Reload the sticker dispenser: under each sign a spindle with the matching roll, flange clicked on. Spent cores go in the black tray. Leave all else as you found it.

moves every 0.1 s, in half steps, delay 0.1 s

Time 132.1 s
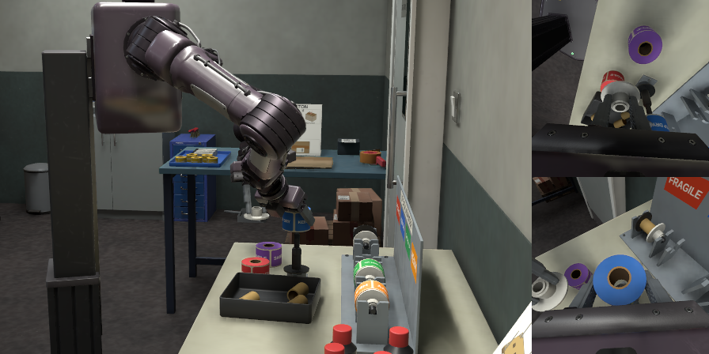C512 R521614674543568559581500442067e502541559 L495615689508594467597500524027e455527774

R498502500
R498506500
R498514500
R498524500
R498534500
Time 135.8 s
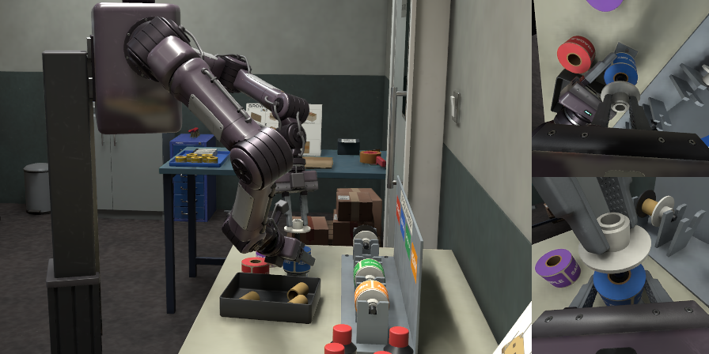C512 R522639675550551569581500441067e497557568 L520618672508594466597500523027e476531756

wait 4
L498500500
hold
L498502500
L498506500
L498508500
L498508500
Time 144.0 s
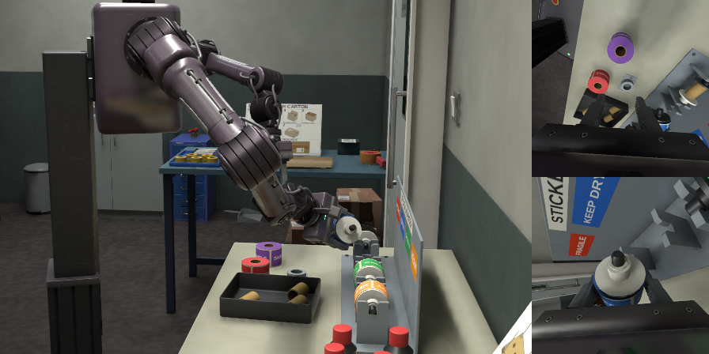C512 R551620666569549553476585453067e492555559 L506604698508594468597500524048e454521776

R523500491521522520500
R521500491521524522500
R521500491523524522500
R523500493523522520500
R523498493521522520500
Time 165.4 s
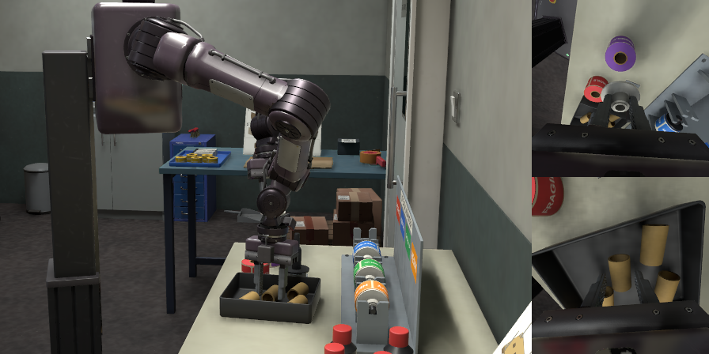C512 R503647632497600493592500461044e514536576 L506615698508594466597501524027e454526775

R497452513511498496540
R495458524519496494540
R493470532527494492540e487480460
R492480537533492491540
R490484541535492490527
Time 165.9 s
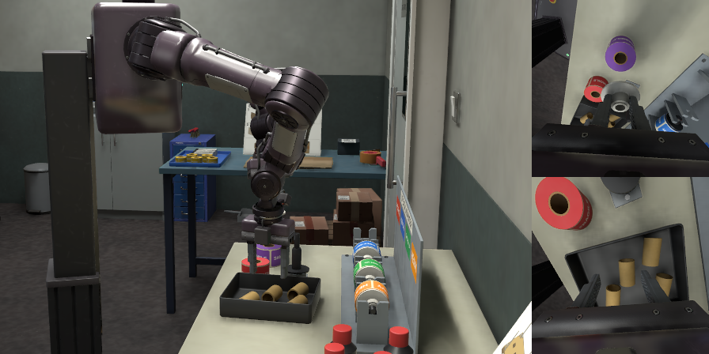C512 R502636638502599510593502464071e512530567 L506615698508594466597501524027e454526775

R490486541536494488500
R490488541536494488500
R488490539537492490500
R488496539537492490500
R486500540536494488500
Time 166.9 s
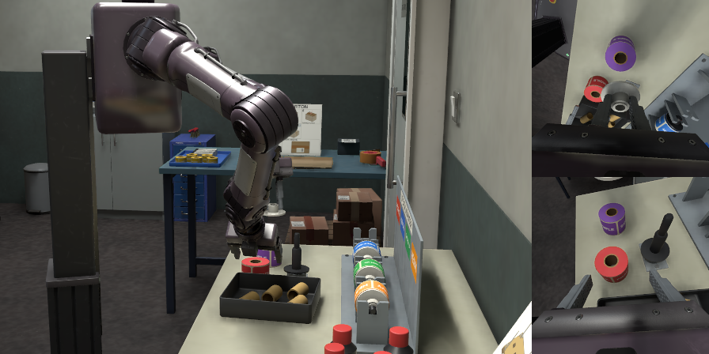C512 R496633660513569571598502479090e498537552 L506615698508594466597501524027e454526775

R487502527529496492500
R488500521521496493500
R492500512511498496500
hold
R498500500502500500500
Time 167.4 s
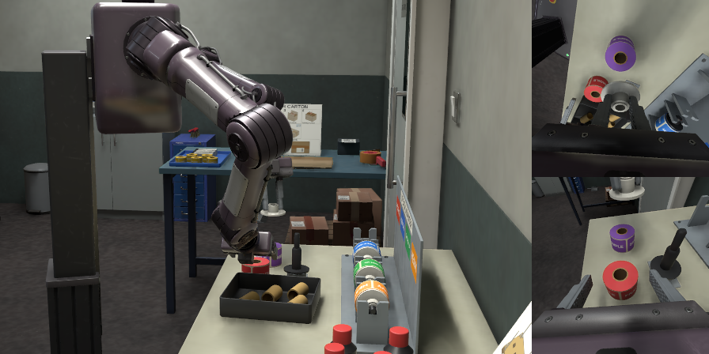C512 R494634666514553584599500483090e496545555 L506615698508594466597501524027e454526775

hold
hold
R498502502
R499508506
R500518510
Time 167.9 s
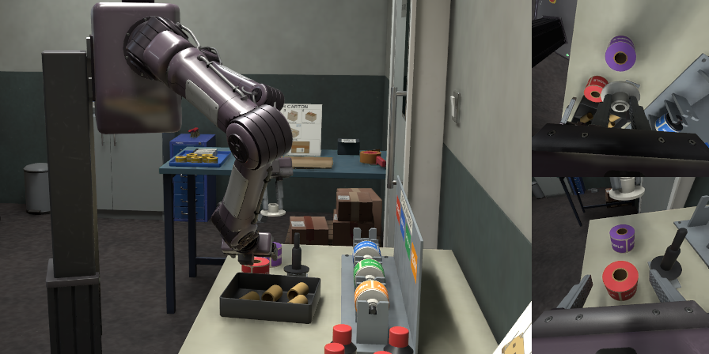C512 R494635666514552584599500483090e496545555 L506615698508594466597501524027e454526775

R499524516
R500532520e511522532
R501538522500498500500
R503534522
R502528518500500500460
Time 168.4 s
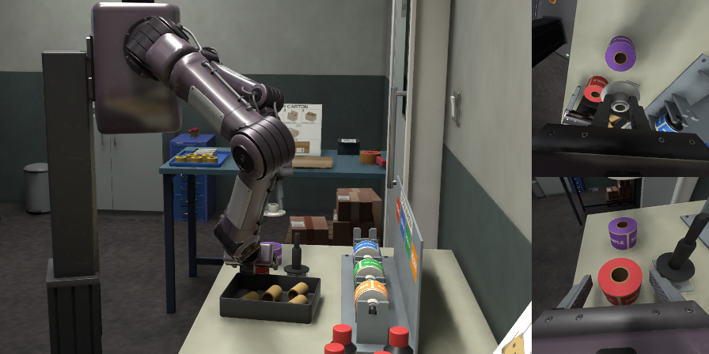C512 R495643671513552584599500484090e498551562 L506615698508594466597501524027e454526775

R500518510500500498460
R497510505500500500460
R498504502500500500460
R500502500500500500460
R500500498500500500490
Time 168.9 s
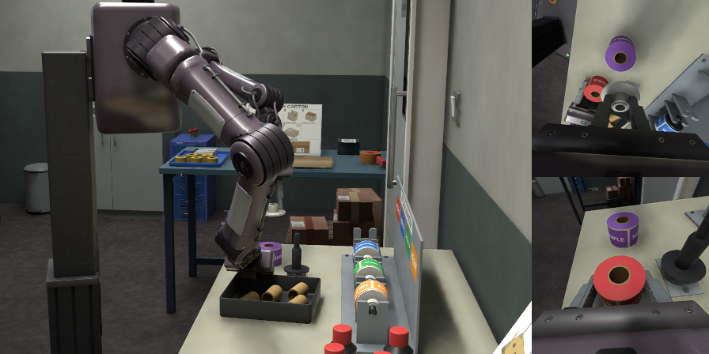C512 R495647674513552584599500484067e497555566 L506615698508594466597500524027e454526775

R500500498498500500490
R500500498498500500490
hold
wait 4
R498494498
R500484500500502500500
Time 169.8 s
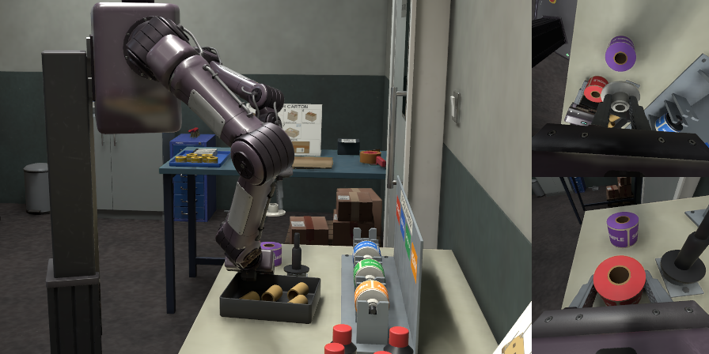C512 R495647674513553584599500484067e498554566 L506615698508594466597501524027e454526775

R507462503502504500500
R515444501500508498500
R525426501500514500500
R535414503502518500500
R544408503502522500500
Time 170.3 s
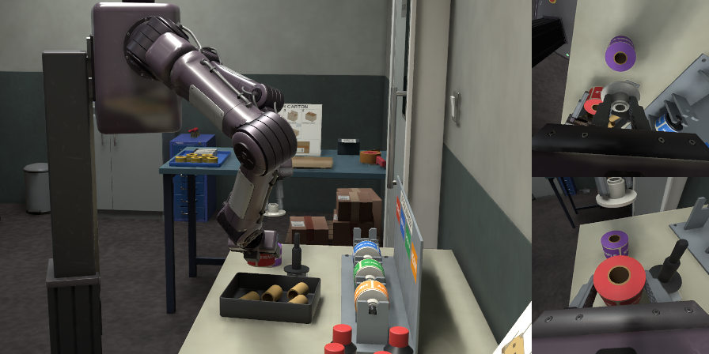C512 R500633674521553582597500476067e498549561 L506615698508594466597501524027e454526775

R546410502500524500500
R551422501500526500500e508472488
R554438503502528500500
R553460501502528500500
R549480500500526498500
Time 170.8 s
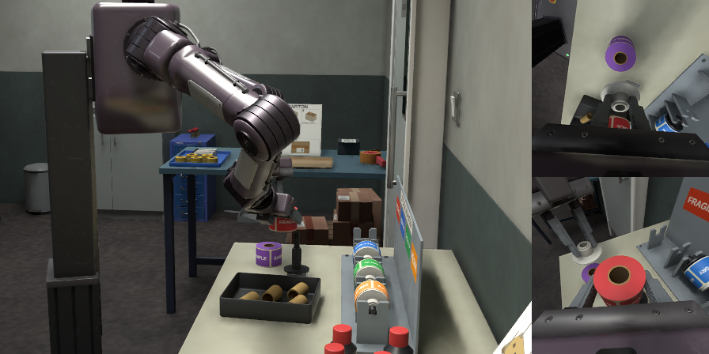C512 R514612675540552575588501453067e499541555 L506615698508594466597501524027e454526775

R537500500500520498500
R523510501500514500500
R508512500
R502512498
R498506498
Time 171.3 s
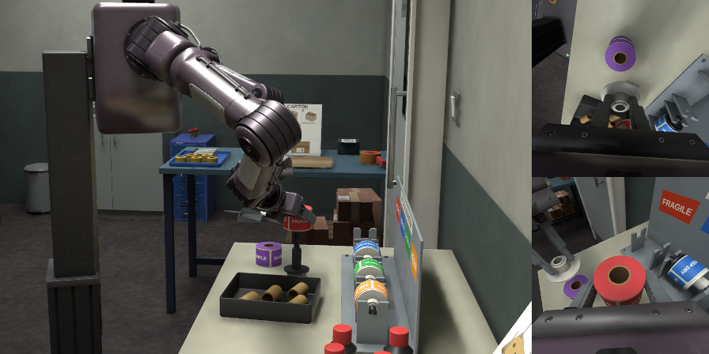C512 R522614675550553569581500441067e500544558 L506615698508594466597501524027e454526775

hold
hold
R498502498
R496508499
R496518499
R496528501502500498500
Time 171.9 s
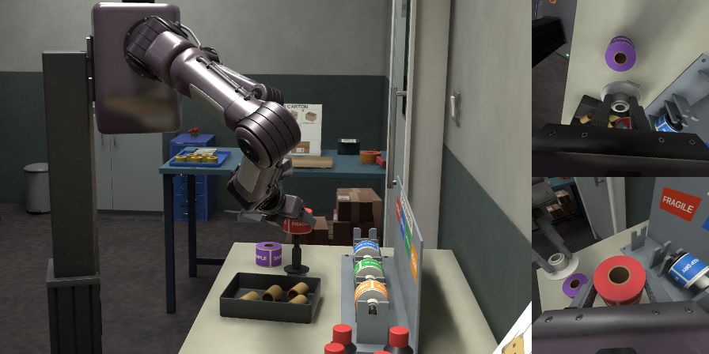C512 R522615675550553569581500441067e500545559 L506615698508594466597501524027e454526775

R496536499
R496538499
R498538498 L499498496
R498536498 L503498487
R498538498 L514496470e531500483
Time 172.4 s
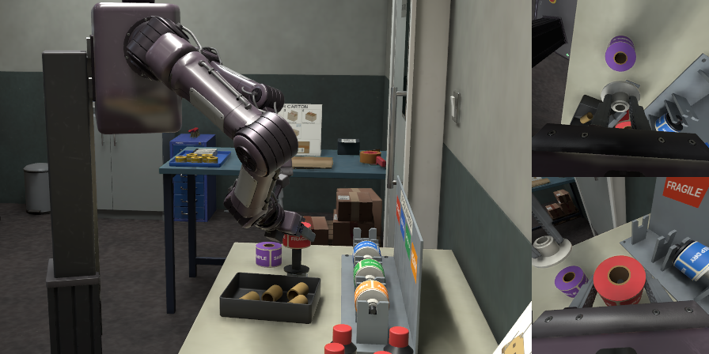C512 R522625675550552569581500441067e499550562 L506615698508594466597501524027e454526775

R498542498 L526494449500500498500e549504469
R500540498 L536494431e562510456
R498536498 L541494417e570512444
R498528498 L540498420498500498500
R498518498 L533506434
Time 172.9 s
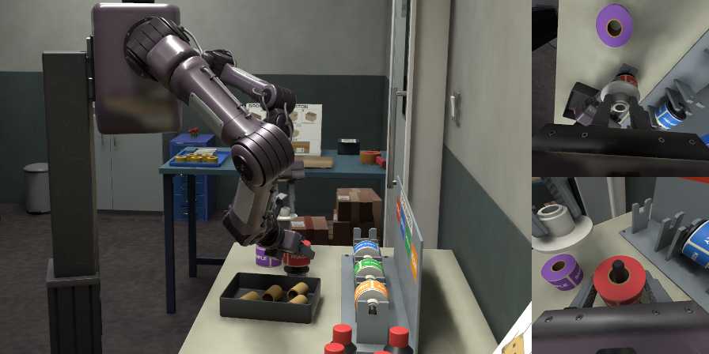C512 R522636675550552569581500441067e498555567 L514614683508594466597500524027e468528765

L519514457
R498500498 L509518477
L503518493
L498512500
R498498500
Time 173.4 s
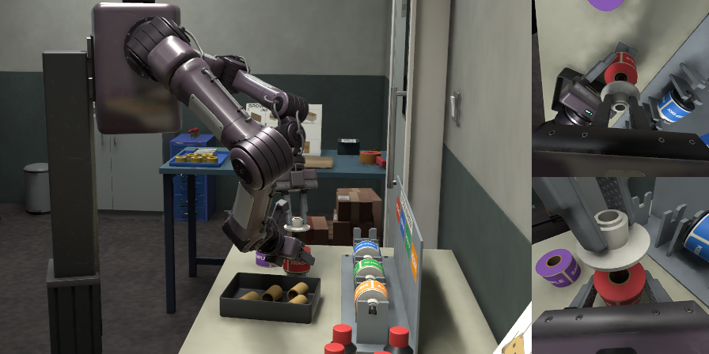C512 R522639675550552569581500441067e497556568 L520618672509593465597500524027e475532757

L498500500
R498498500
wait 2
L496500501
L496502501
L496504499
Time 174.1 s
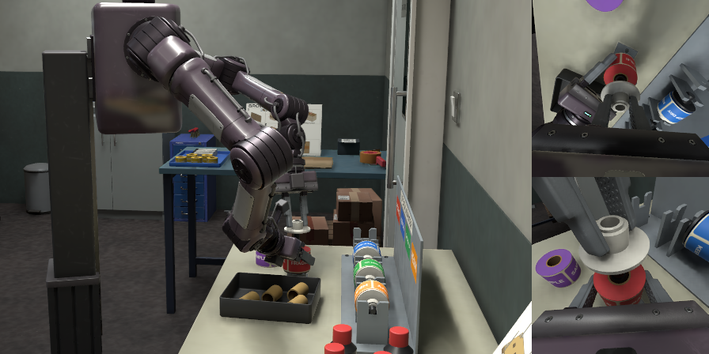C512 R522639675550552569581500441067e497556568 L520619672509593465597500524027e475532757

L498506498
L498508498
L498508498
L498510498
L496510501
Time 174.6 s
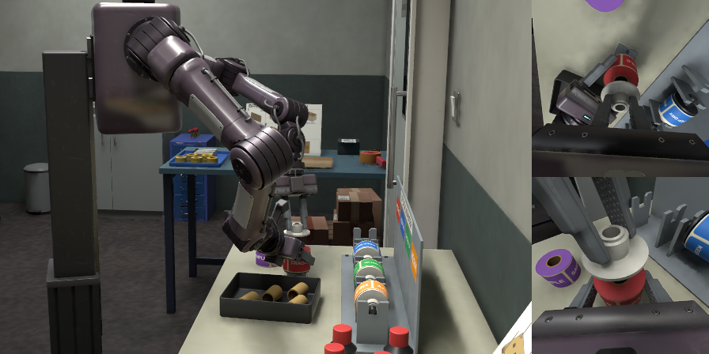C512 R522639675550552569581500441067e497556568 L520621672509593465597500524027e475533756

L496510501
L498508500
L498508500
L498510500
L498510500
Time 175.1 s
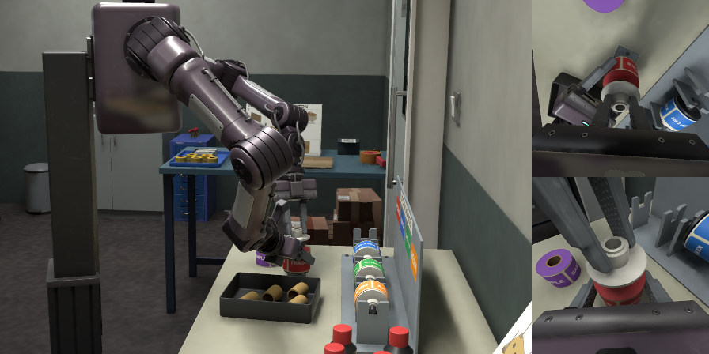C512 R522639675550552569581500441067e497556568 L520624672509593465597500524027e475535756

L498510500
L498510500
L498510500
L498510500
L498510500
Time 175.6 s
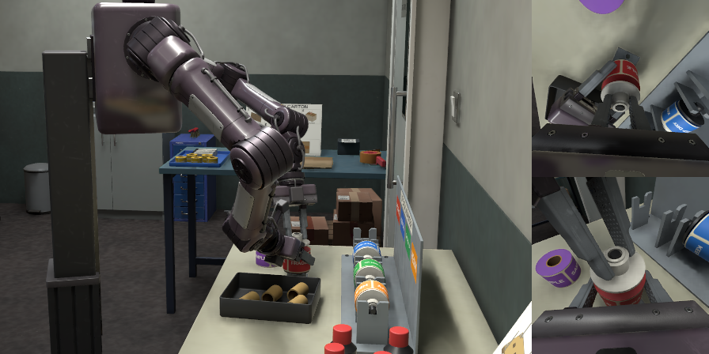C512 R522639675550552569581500441067e497556568 L520627672509593465597500524027e475536755

L498510500
L498510500
L496510501
L496510501
L498516500
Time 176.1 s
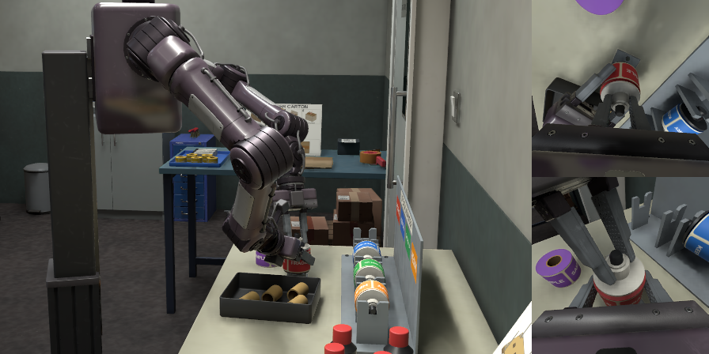C512 R522639675550552569581500441067e497556568 L520629672509593465597500524027e475537754

L498520500
L497524503
L495528503e504506491
L495532505
R500500500 L498500502502500500500
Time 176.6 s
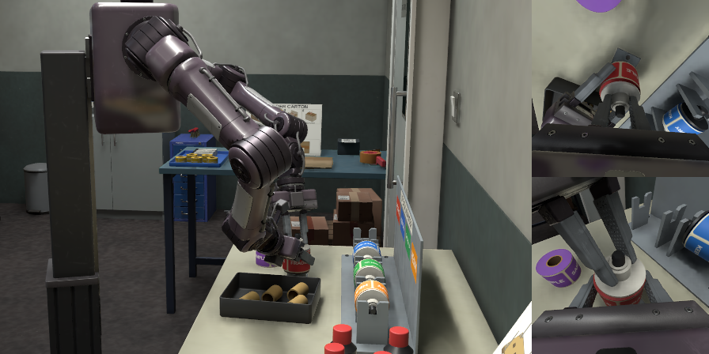C512 R522639675550552569581500441067e497556568 L520630671509593464597499524027e475537754

hold
hold
hold
hold
hold
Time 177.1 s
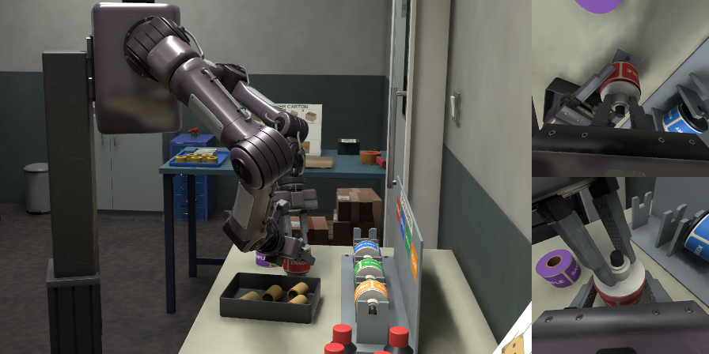C512 R522639675550552569581500441067e497556568 L520630672509593465597500523027e475537754

L497498503502498500500
L497496503
hold
hold
L496496501500500502521
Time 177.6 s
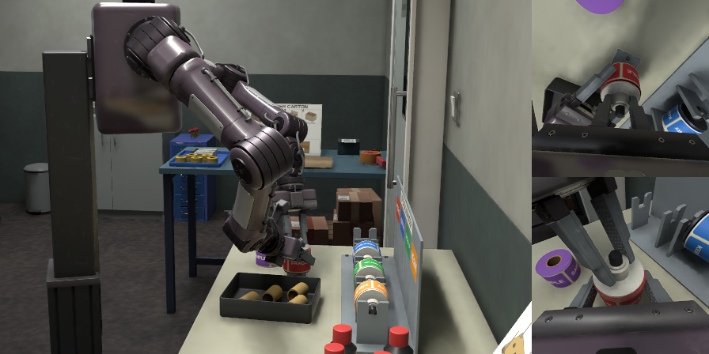C512 R522639675550552569581500441067e497556568 L520630672509593465597499524027e475537754

hold
L498496500502500500500
hold
hold
L496500501
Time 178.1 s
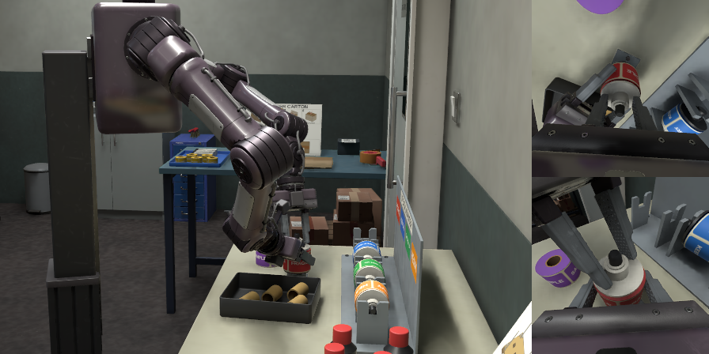C512 R522639675550552569581500441067e497556568 L520629672509593465597499524045e475537754

L496498501
L498492500
L498482500
L497464503
R498498500 L495450507
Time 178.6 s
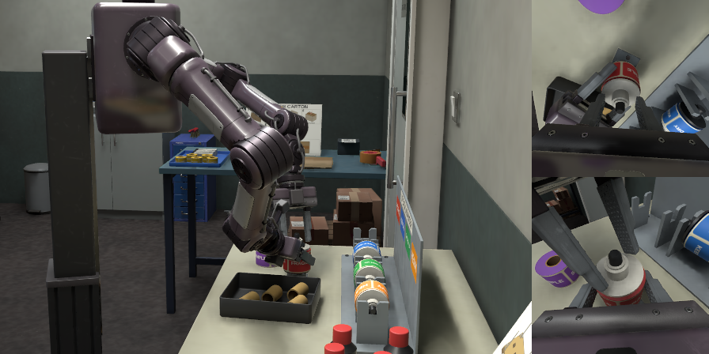C512 R522639675550552569581500441067e497556568 L520628672509593466597500524048e475536755

R498496500 L486442521
R498490500 L477442538
R498476500 L466446561
R498466502 L457452575502500502500
R499456504502502502500 L454458580
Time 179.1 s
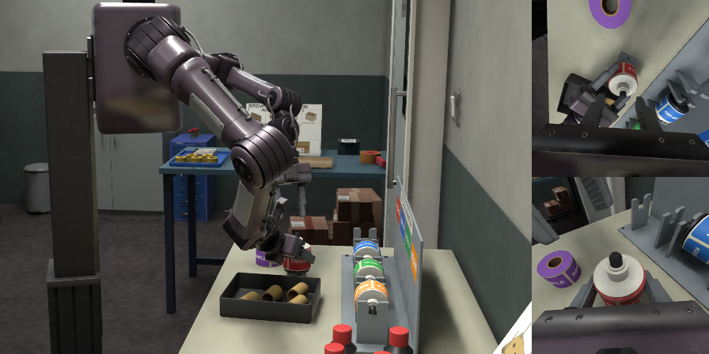C512 R522637674550552569581500441067e497555567 L515613680509593466597499524048e469529764

R503454503505504503500 L459464574502502502500
R510460506510510508500 L469474556
R516470509515516513500 L479482535
R523482511518520517500 L489490517
R525488513521520520500
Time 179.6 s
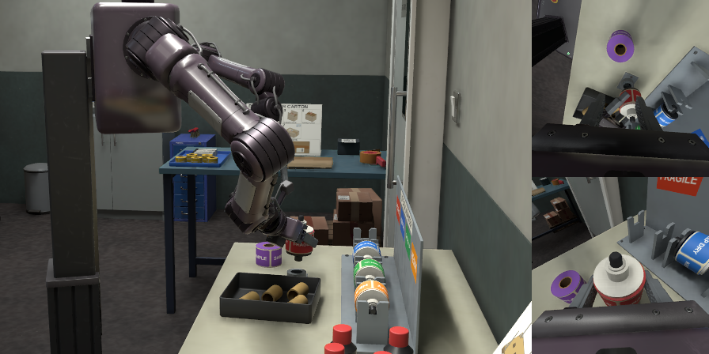C512 R524627676552550569576509436067e498552564 L506604698508594467597500524048e454523776

R528488514521522520500
R528488514521524520500
R523488513523524520500
R525488513523524520500
R525490513521524520500
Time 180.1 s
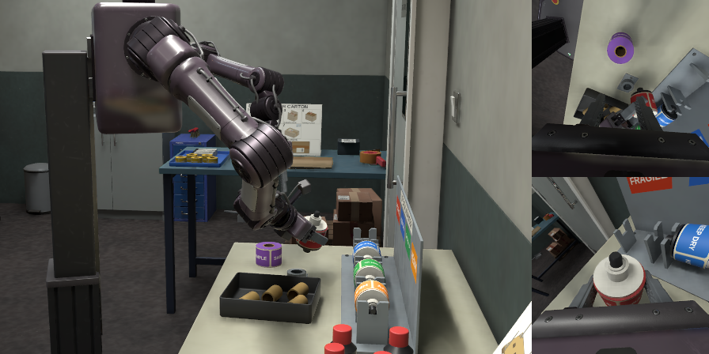C512 R532624681557548567556536426067e497555566 L506604698508594467597500524048e453522776

R526488515521522522500
R528488514523522522500
R527490513521524520500
R525488513521524520500e502510518
R525488513523522520500
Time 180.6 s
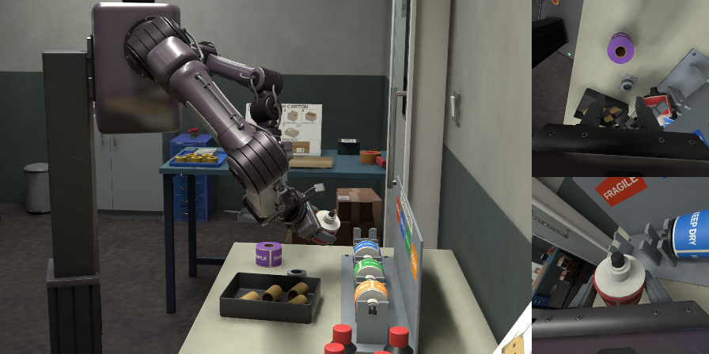C512 R540622685562547563529561426067e495559570 L506604698508594467597500524048e453522776

R525492511523522520500
R523494511521524520500
R524496509521524520500
R525496511521522520500
R524498509521522520500
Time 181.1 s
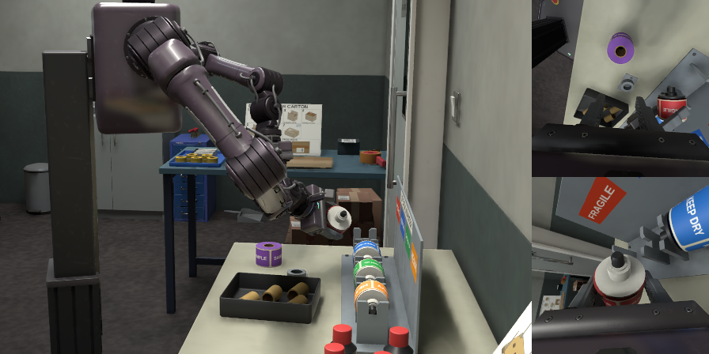C512 R548620689566547558499578437067e494563575 L506604698508594467597500524048e453522776

R524498509523524520500
R524500509523524520500
R523498509521522520500
R523498509521522522500
R524500509521524522500
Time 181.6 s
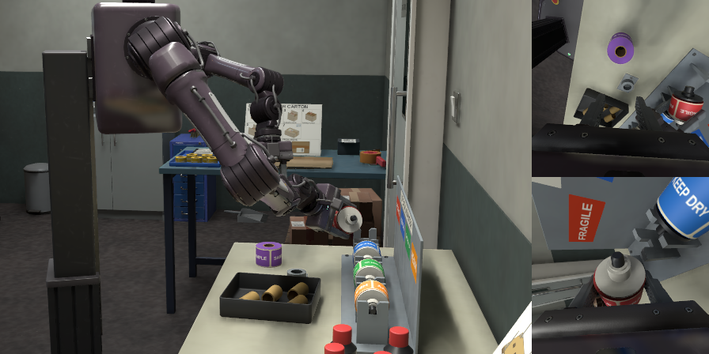C512 R555620692569550553471586458067e492567580 L506604698508594467597500524048e453522776

R524498509523524520500
R523498509523522520500
R523498509521522520500
R524498509521524520500
R522504507520522518500
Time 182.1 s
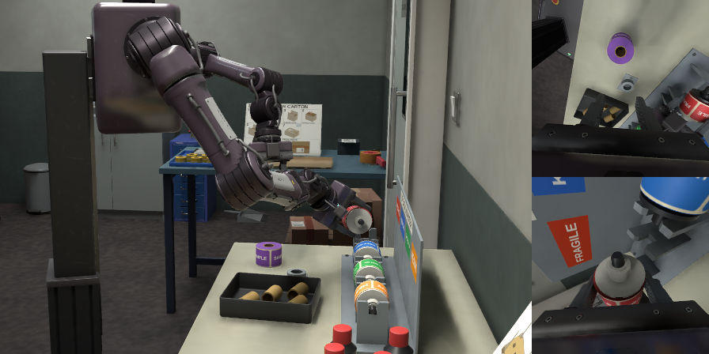C512 R563621695569554548446583485067e489571588 L506604698508594467597500524048e453522776

R518508506518520517500
R513512505513514514500
R509516502510508508500
R504514499505504503500
R500510498502502502500
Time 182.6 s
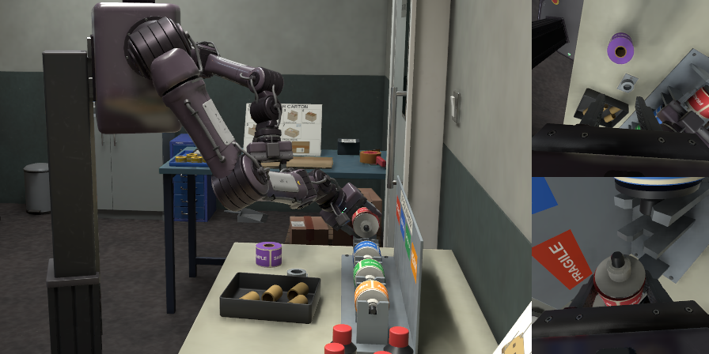C512 R568625697569557545434575506067e487574595 L506604698508594467597500524048e453522776

R497504497
R497500497
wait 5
R497496497 L497498497
hold
hold
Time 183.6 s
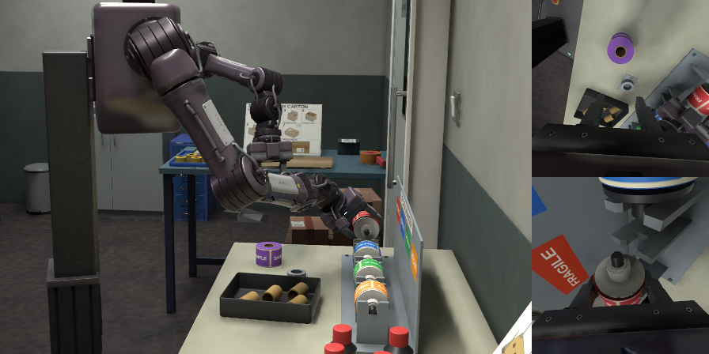C512 R568626697569557545433574507067e486574596 L506604698508594467597500524048e453522776

hold
R499498496
R499500496
R497506497
R497510495
R497514495
R497516495
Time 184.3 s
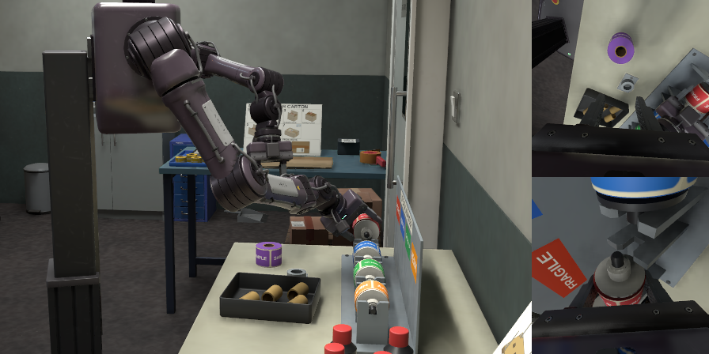C512 R568628697569557545433574507067e486574596 L506604698508594467597500524048e453522776

R497520497
R497520497
R498518498
R498514498
R498506498
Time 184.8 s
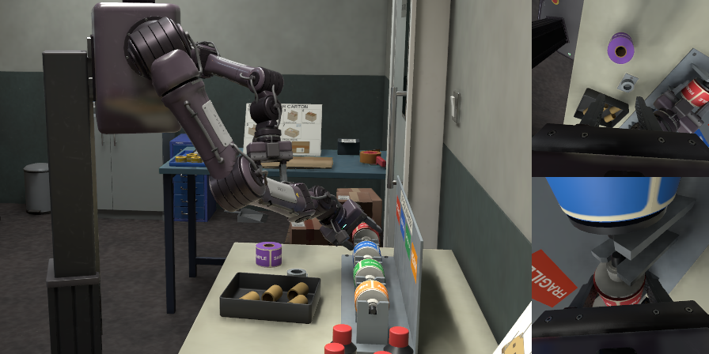C512 R568634697569557545433574507067e485575598 L506604698508594467597500524048e453522776

R499504496500502500515
hold
hold
hold
hold
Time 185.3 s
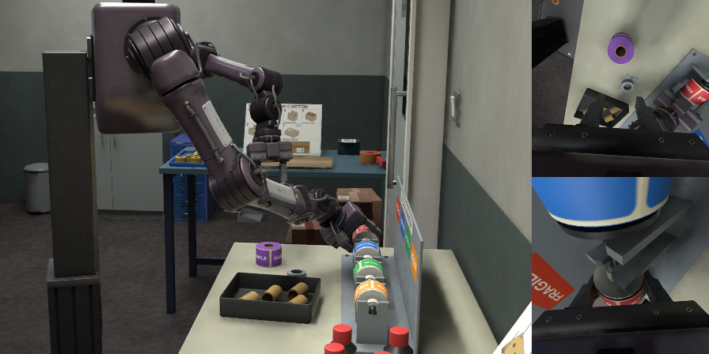C512 R568636697569557544433574508071e485575599 L505604698508594467597500524048e453522776

hold
hold
hold
hold
R490492494
R481486488
